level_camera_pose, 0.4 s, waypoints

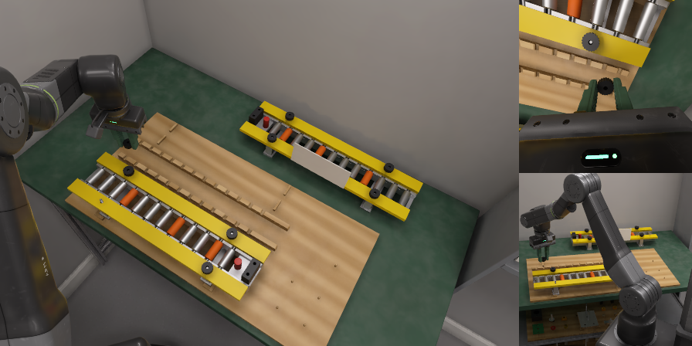R -277 791 590, 0 100 0, -99 0 17, 24. Base. Camera 905, 5 84 54, 100 -6 0
R431698397500600500401500517024 B500500500

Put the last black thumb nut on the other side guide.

R424695380500600499410500456000
